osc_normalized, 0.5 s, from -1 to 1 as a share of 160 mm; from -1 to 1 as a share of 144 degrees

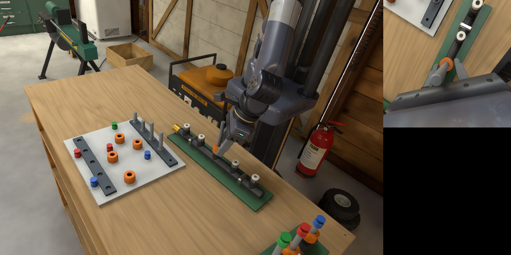R 470 204 75, 24 -24 -94, -68 -74 1, 37. Base. Camera 928 588 577, -53 -60 -60, -79 60 10

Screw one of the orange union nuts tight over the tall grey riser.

[-0.011, -0.025, -0.003, 0.003, -0.001, 0.327, 0.32, 0.000, 0.000, 0.000]
